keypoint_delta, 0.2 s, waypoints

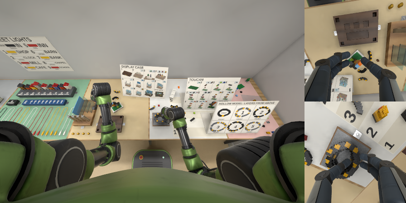R 104 783 301, 2 100 -2, 62 -2 -79, 21, tips 0 -20 145, 12 19 147, -12 18 147. L -341 663 353, 0 100 -1, -98 1 21, 25, tips 0 22 146, 12 -20 147, -12 -21 147. Base. Head 0 59. Camera 854, 0 86 51, 100 0 0

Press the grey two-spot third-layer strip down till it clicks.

R498500503497500503503500495t500500500i500501500m500500500 L500500500495500501504500499t500501500i500499500m500500500
